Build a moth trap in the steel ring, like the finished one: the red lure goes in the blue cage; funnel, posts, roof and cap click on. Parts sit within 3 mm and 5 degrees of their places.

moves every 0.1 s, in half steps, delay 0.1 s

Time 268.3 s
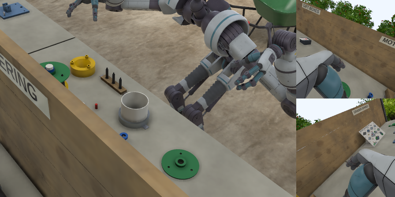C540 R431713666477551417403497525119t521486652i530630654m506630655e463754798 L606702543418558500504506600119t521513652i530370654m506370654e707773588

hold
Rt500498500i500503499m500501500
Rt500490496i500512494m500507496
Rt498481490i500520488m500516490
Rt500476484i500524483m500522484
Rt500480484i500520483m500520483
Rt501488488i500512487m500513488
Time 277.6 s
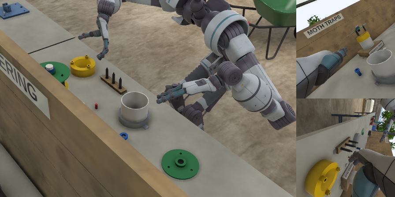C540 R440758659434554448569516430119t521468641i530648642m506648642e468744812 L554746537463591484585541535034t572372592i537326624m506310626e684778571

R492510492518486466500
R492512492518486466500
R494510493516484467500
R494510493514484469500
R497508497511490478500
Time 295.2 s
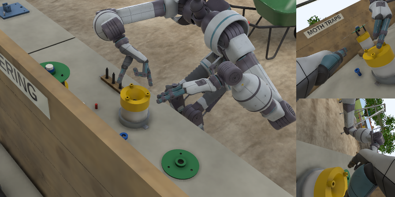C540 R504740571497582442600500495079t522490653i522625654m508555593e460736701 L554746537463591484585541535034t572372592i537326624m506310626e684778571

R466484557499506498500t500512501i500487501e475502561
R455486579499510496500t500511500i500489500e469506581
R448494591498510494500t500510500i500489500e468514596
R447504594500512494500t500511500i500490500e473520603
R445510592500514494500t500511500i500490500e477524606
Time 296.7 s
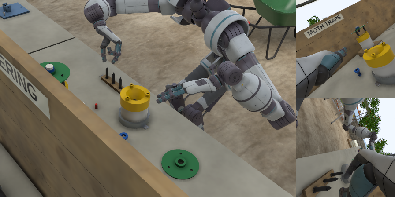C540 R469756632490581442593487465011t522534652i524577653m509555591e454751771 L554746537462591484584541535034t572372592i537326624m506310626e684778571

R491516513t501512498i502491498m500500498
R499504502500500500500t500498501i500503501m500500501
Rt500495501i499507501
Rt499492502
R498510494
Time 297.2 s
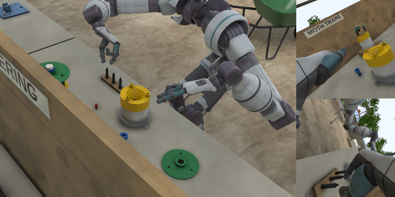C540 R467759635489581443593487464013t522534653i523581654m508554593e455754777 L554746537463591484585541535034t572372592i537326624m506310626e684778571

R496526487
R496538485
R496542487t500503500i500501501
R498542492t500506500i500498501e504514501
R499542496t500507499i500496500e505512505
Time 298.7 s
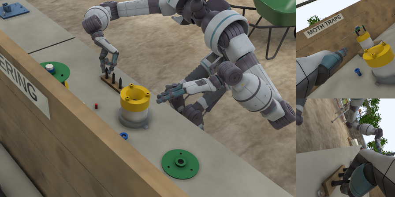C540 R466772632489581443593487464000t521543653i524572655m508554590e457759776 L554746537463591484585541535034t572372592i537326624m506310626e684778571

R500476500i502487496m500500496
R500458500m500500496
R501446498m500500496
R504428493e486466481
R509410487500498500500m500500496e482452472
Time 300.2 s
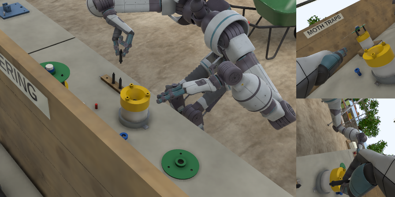C540 R487724602492582443594487468000t521544653i524572655m509555579e450734738 L554746537463591484585540535034t572372592i537326624m506310626e684778571

R565488412498496501500e517480410
R564496410e521484411
R564502410e525488412
R564508410498498501500e529492411
R565518412e531496417
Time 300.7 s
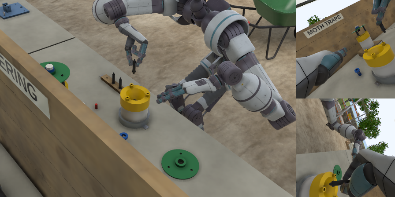C540 R506723577493582443595488471000t521544653i524572655m509555579e456728709 L554746537463591484585540535034t572372592i537326624m506310626e684778571

R561526413498498501500e532500423
R553528423e531504433
R543528438e528510444
R527522463e517510470
R510510485e507506488
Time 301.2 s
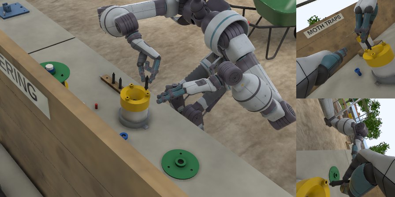C540 R519729559494582443595488472000t521544653i524572655m509555579e464728693 L554746536463591484585540535034t572372592i537326624m506310626e684778571

R499502498498500499500e500502500
hold
hold
R499504504
R501508512
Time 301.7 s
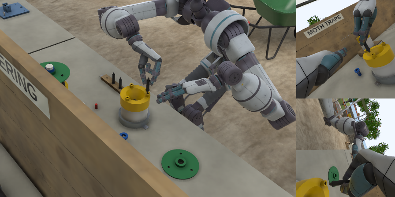C540 R519730559494581442595487472000t521544653i524572655m509555579e464729693 L554746537463591484585541535034t572372592i537326624m506310626e684778571

R502510514
R502510508
R501514502
R501518498
R499516498
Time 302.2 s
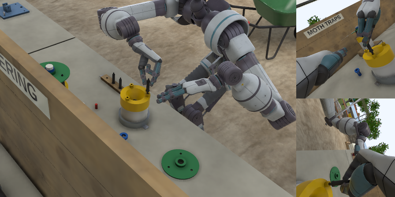C540 R519733560494581442595487472000t521544653i524572655m509555579e463731695 L554746537463591484585541535034t572372592i537326624m506310626e684778571

hold
R501502502
hold
R500500500
R500502500
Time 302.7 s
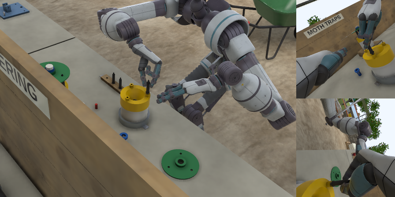C540 R519734560494581442595487472000t521544653i524572655m509555579e463732695 L554746537463591484585541535034t572372592i537326624m506310626e684778571

R500506500502500501500i502488496m500501500
R502510499t501506498i501494498
R501510498503500503500t500499500i500499500m500499500
Ri500501500m500499500
R500504500
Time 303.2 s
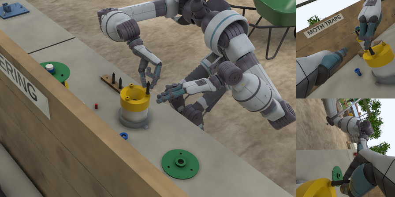C540 R519736560493582443595489472001t521542653i524573655m509555579e463732694 L554746537463591484585541535034t572372592i537326624m506310626e684778571

Ri500499500
Ri500499500
Rt501496500i500503500
Rt501491500i499508499m500501504
Rt500491500i499509499m500499505
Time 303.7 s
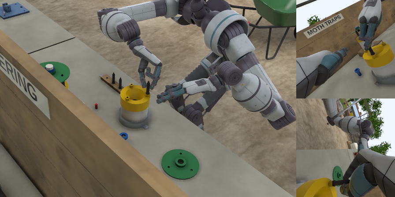C540 R519736560493582443595489472007t522538653i524577655m509555580e463732694 L554746537463591484585541535034t572372592i537326624m506310626e684778571

Rt500496500i499505499m500499510
Rt500501500i500501500m500500506
R501484504t500499500i500501500m500501505
R502464508m500500503
R500448515m500500504e495466505
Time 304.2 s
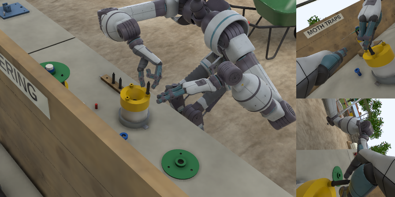C540 R519734561493582443595489472014t522534653i523582655m509555589e463731694 L554746537463591484585541535034t572372592i537326624m506310626e684778571

R497446519e494462508
R487454535m500500502 L485500506500498500500
R471468554 L463500515501496502500
R450488574 L437494526499494502500
R439504585e465522584 L416486534499494502500
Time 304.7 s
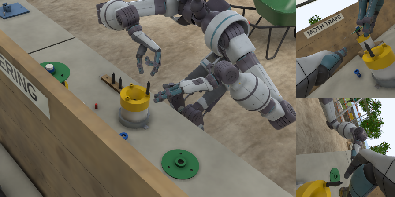C540 R514723572492582443595489472015t521533653i523583655m509554593e459726703 L547745539462591483583541537034t572372592i537326624m506310626e682773567

R441516585499500498500e468526588 L411480537499492502500
R448520575e474526580 L418480533499492502500
R456524564e480528572 L427482530497492505500
R467520546e487522551 L446488521497494505500
R479514531e493514533 L464494514499496502500
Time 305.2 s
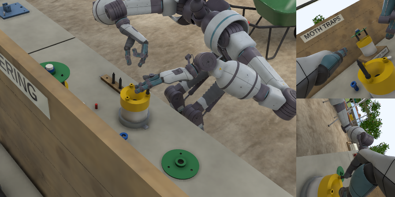C540 R501728590493581442595488472015t521533653i523583655m509554593e452733723 L527741547462590479580544542034t572372592i537326624m506310626e678741555

R487512520e496510522 L475500509501496502500
R488510518e496508522 L477500506
R486510518e497510519 L477500508499498502500
R485510521e496510524 L478500510499498502500
R484510519499500498500e496510524 L476502511501498502500e478406504
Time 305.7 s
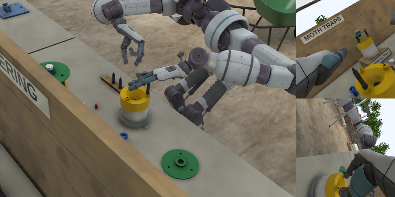C540 R498730595493582443595488472015t521533653i523583655m509554593e452735727 L522741549462590477578545544034t572372592i537326624m506310626e679712554

R484512517 L475502509501498502500e472420504
R483514521 L472504510e464422504
R475524538 L461520517499496502500e442410501
R462534552 L448532521499492502500e413398499
R453546563 L443544526e403418496
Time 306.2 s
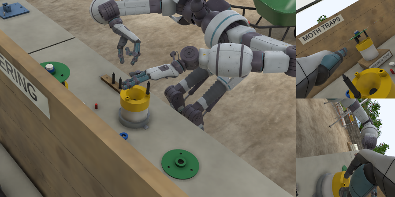C540 R492736604493582442595488472015t521533653i523583655m509554593e451740738 L513744552461589476575546547034t572372592i537326624m506310626e664683555

R448558568 L450550522500496500500e419474483
R451568570 L468548513499496502500e445508480
R454574567499498498500 L488536503e473518485
R460572559 L500526500
R467564546500500500500 L500522500
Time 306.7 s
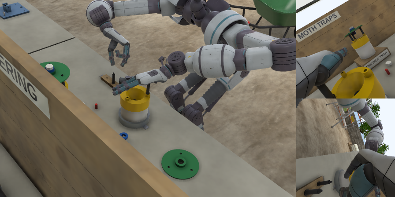C540 R479753621495581442595486473015t521533653i523583655m509554593e452752760 L505754556460588474573547549034t572372592i537326624m506310626e652681552

R479550531 L498530499
L496540495500500500500
R496508499 L496548493
L496556493
L496560493
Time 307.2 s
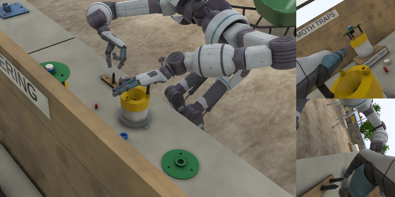C540 R477758626494581442595487473015t521533653i523583655m509554593e454755765 L505756556463590475575544549034t572372592i537326624m506310626e649679552

hold
L495548491
L498526492
L498496494
L498460494
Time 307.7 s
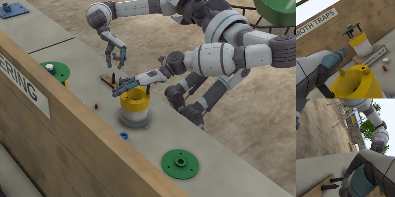C540 R477759626494581442595487473015t521533653i523583655m509554593e454755765 L505755556464590476576543549034t572372592i537326624m506310626e649678553

L501442498
L505456503e517490508
hold
hold
hold
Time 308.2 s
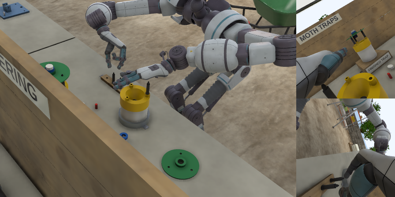C540 R477759625494581442595487472015t521533653i523583655m509554593e454755765 L505747556461588474574547548034t572372592i537326624m506310626e653678554

R499502498
R500502500
R498514494
R496530485e502510491
R495542483e502514491
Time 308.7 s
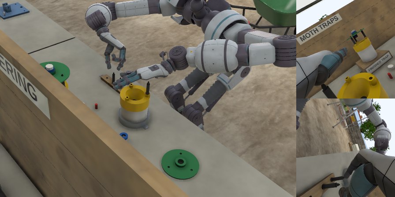C540 R476761624494581442595487472015t521533653i523583655m509554593e454755764 L505747556461588474574547548034t572372592i537326624m506310626e653678554

R496544487t500501500e504518493
R498544492t500505500i500496500e506520500
R499540496
R500528500t500505500i500496500
Rt500504500i501496500
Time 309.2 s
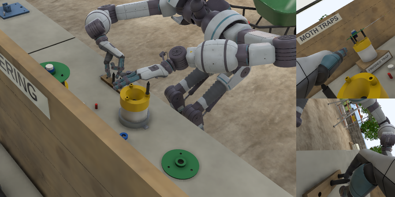C540 R475772622494581442595487473009t522538653i523579655m509554593e455761764 L505747556461588474574547548034t572372592i537326624m506310626e653678554

Rt500504500i501496500
Rt500504500i501496500
Rt500504500i500496500
Rt500504500i500496500
Rt500504500i500496500 L501498498
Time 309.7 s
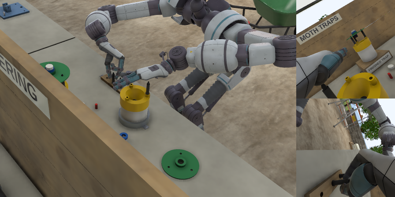C540 R475772622494581442595487473001t522543653i524574655m509554593e455760764 L505747556461588474574547548034t572372592i537326624m506310626e653678554

Rt500503499i500497499 L511486487502502499500
Rt500507497i501493497m500500497 L524472473501504498500
Rt501510496i502489496m500499496 L542468455501508498500e579548507
Rt501510497 L552474442501510498500e593598499
Rt501511497m500500496 L550488442501510498500e582612496
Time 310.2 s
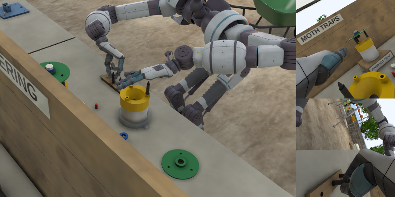C540 R475772622494581442595487473000t522544653i524573654m509554590e455761764 L511742549461589476576546546034t572372592i537326624m506310626e663682555

Rm500500496 L539500454501508498500e557602497
Rm500500496 L531506462501508498500e540612495
Rm500500496 L530508467501508498500e529640494
R499496498 L534508464501506498500e519668495
R501488498m500500496 L535510461501508498500e507662502
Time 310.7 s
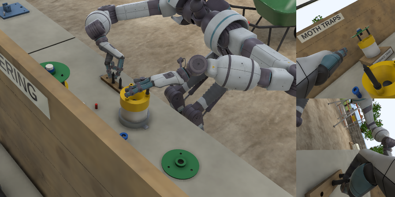C540 R475772622494581442595487473000t521545653i524573654m509554583e455760764 L522742538461590481581543540034t572372592i537326624m506310626e678723554

R499482498 L538514456501508496500
R500478500 L538512458501506496500
R500464500m500501498 L538506458499506498500
R501448498 L537504461499504498500
R505428486e487460475 L525502472499502498500
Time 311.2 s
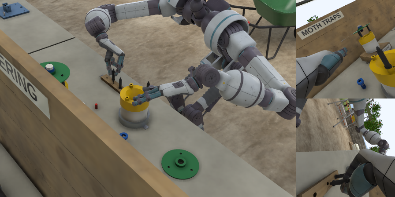C540 R475765621494581442595487472000t521545653i524573654m509554580e454758762 L531745528462591484584542535034t572372592i537326624m506310626e680747557

R507412473e484450459
R512406453e485448438
R518414437e488452420
R524428421e494456410
R527438411e499458405
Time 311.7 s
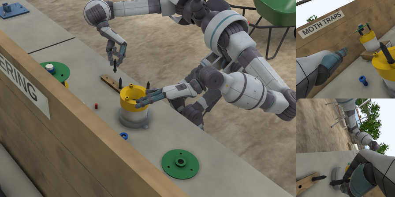C540 R479744611495581442595487473000t521545653i524573654m509555579e451747750 L533745526462591484585541534034t572372592i537326624m506310626e680750558

R530448405t502511497i502489497m500501499e504460403
R529458403e510466402
R530466400e516468402
R532474398e521472403
R533482395e527474401
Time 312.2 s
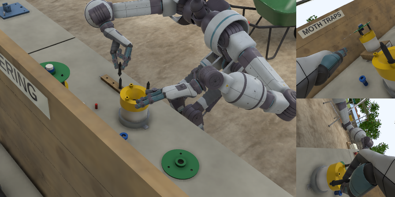C540 R487731583495582443595487473000t522545653i525572655m509556578e454735718 L533745526463591484585541534034t572372592i537326624m506310626e680750558

R533488393e531478402
R531492394e536478405
R529498396e539482410
R527504411e537484423
R521508432
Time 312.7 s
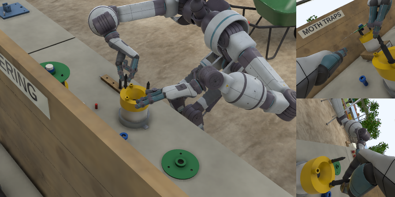C540 R495730557495582443595487473000t522545653i525572655m509556578e463729694 L533745525463591484585541535034t572372592i537326623m506310626e680750558

R510506462 L500500500
R502504485
hold
hold
R498508501499500498500
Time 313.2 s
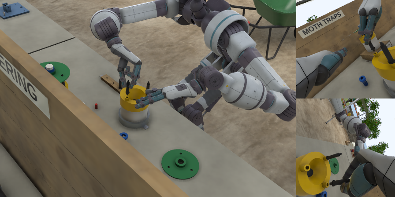C540 R497730552494581442595487472000t522545653i525572655m509556578e466729690 L533745526462591484585541534034t572372592i537326623m506310626e680750558

R495516497499500496500
R495522497
R498520499
R500512500
hold
